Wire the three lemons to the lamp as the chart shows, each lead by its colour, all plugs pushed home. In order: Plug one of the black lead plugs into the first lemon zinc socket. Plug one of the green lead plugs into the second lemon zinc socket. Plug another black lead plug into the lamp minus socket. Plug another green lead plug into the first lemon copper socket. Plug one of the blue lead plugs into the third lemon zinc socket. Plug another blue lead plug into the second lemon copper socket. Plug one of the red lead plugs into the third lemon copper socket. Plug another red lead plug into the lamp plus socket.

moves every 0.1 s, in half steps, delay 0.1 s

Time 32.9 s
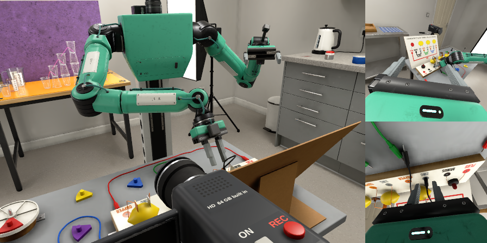C523 R524611426529581450587499550032e414563455 L575546495482518403402502519110e590591623

R468444537517502510500
R468474522531504517500
R471500507543506524500
R474524494555508532500
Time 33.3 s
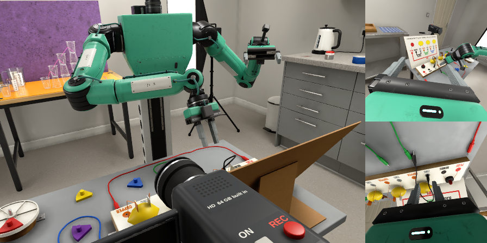C523 R518602432521591463588499548032e414559453 L575546495482518403402502519110e590591623

R477536489562508534500
R479536489561508528500
R482528492551508522500
R486518493537506516500
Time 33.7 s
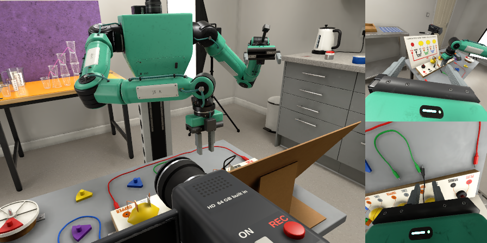C523 R513609430498600504591500542032e426558455 L575546495482519403402502519110e590591623

R491510496523502511500
R494504500
hold
hold
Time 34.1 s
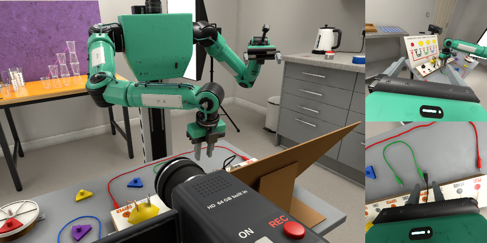C523 R512611429492598519591500541032e431558456 L575546495482519403402502519110e590591623

hold
R494500501502494501500
R490500500502482501500
R484498502505464503500e510486498
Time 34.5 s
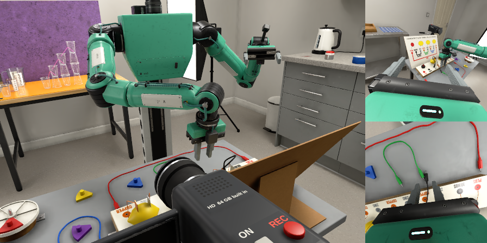C523 R512612429490598519590500544032e431557456 L575546495482519403402502519110e590591623

R478498501507450504500e512482497
R472500503510436508500e516482498
R466502502509426512500e516484498
R465500500508422515500e514482499
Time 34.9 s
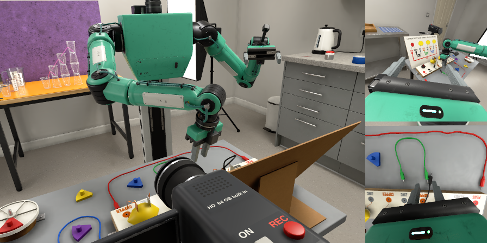C523 R507612429479596519566500575032e433554455 L575546495482519403402502519110e590591623

R465498499508422515500e510482498
R466498496506422515500e504466493
R466500496502422516500e497458488
R467500494500422516500
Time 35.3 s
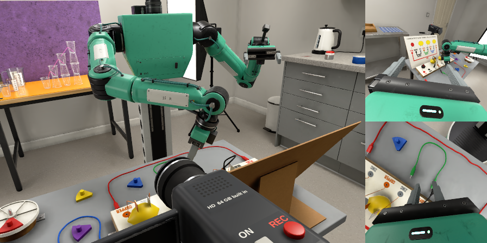C523 R500612428461592506515500599032e433547453 L575546495482518403402502519110e590591623

R469500493498422517500
R469498491498422515500
R471498493495422514500
R473498490491422513500e464470486
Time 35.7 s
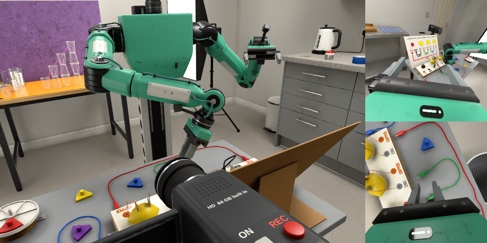C523 R494613426455587480459500591032e427543451 L575546495482518403402502519110e590591623

R475500492489422513500e460468487
R477498491488422511500e451466487
R480500493488422509500e444474489
R482500494485422508500e434482492
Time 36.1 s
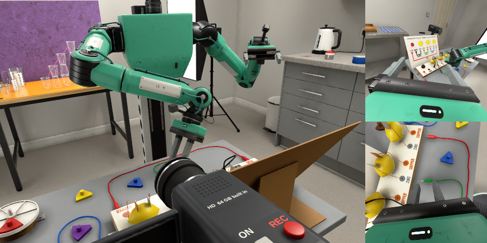C523 R489613424468581450416500554032e417536448 L575546495482518403402502519110e590591623

R483498496485424506500
R483498496484424502500
R485498498484422500500
R486498501485422498500
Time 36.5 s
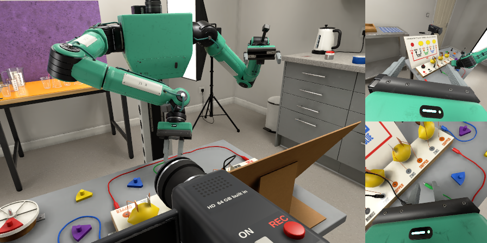C523 R486613423500573432400500500032e401531447 L575546495482518403402502519110e590591623

R486498503485424498500
R486498503486430495500
R489500505490440494500e421482516
R491500504493458496500
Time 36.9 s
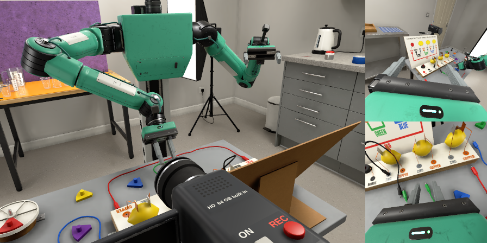C523 R484613424538566435414500449032e382527450 L575546495482518403402502519110e590591623

R495498503495474497500
R499500502500488498500
R498498500500496498500
hold
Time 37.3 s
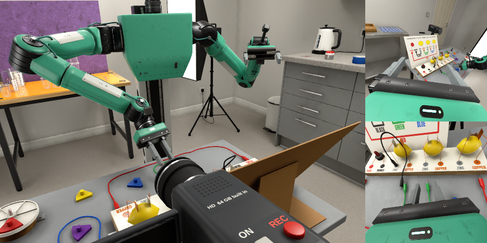C523 R483613424550564441424500436032e378527451 L575546495482519403402502519110e590591623

R498498500
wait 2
R500498500
hold
R500498500
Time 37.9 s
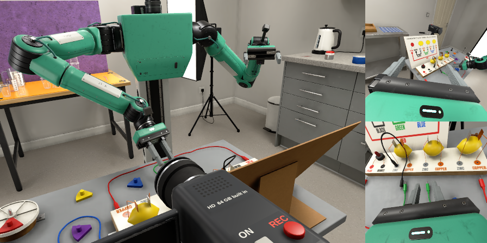C523 R483613424550563441424500436032e378527451 L575546495482519403402502519110e590591623

hold
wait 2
R500508500
R503518497
R506536492
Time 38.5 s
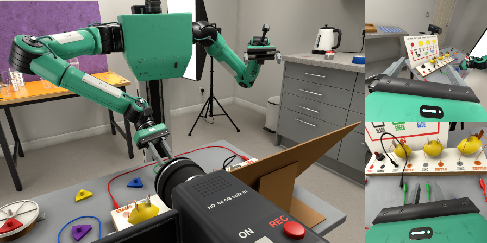C523 R483614424550563441423500436032e379528451 L575546495482519403402502519110e590591623

R509548487
R507554488
R508548490
R507538494
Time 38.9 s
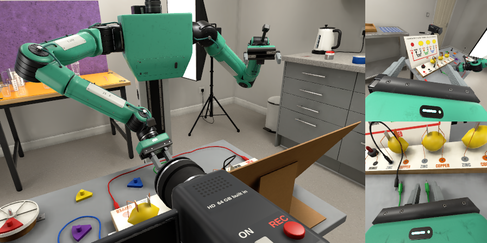C523 R485624421550563441424500436032e383536450 L575546495482519403402502519110e590591623

R503526495
R501514498
hold
hold
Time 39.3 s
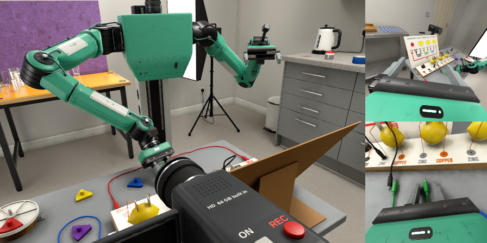C523 R486629420550563441424500436032e384539450 L575546495482519403402502519110e590591623

hold
R498500500500500498468
hold
R500500502500500500500
hold
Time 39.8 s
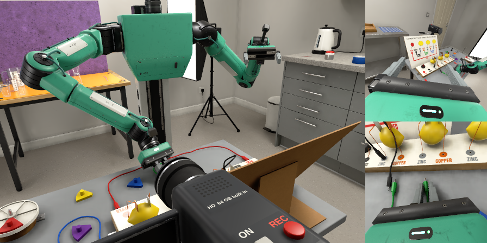C523 R486629420550563440423500436012e384540450 L575546495482519403402502519110e590591623

hold
hold
hold
R500490502
R503476503
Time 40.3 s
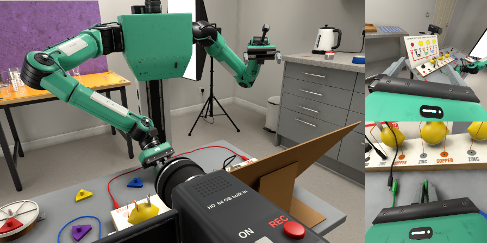C523 R486629420550563440423500436011e384539450 L575546495482519403402502519110e590591623

R507452504
R512432505501502498500
R513424509510512489500
R509424510516522484500e489462499
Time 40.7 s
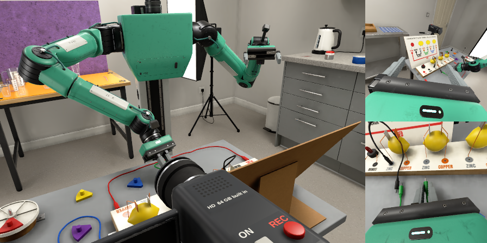C523 R489619421550563441423502437011e383532450 L575546495482519403402502519110e590591623

R501432512526534473500e484478502 Le503500497
R497440513532544465500
R493448514537550460500
R491456515539554457500
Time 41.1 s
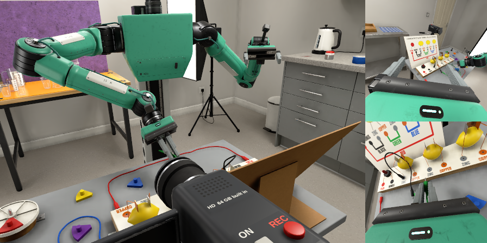C523 R489605423547565440412530463011e378530451 L575546495482518403402502519110e590591623

R491454513540556455500
R491454515540556455500
R491454515538556455500
R491456515537558458500e493520506
